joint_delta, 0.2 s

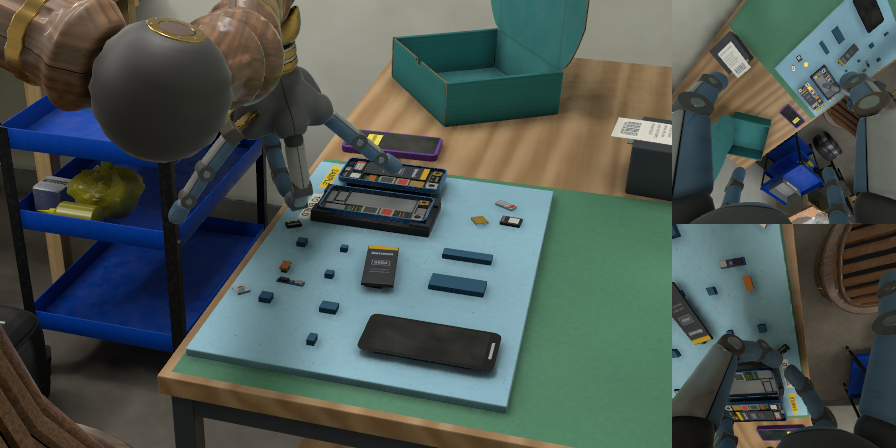R joints 20 77 -100 120 68 -86 -20, 493 75 49, 9 5 -99, -52 86 0, 10, tips 0 -16 163, 145 0 158, 0 14 162, -143 0 160. L joints -38 110 79 81 -108 -104 42, 738 284 450, 0 0 -100, 0 -100 0, 195, tips 0 110 179, 110 0 179, 0 -110 179, -110 0 179. Torso joints 338. Camera 794 -1040 629, -19 86 -47, 98 22 1

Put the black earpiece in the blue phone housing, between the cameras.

R500496495495494504497501t500500500i501500499m500501501r496500496
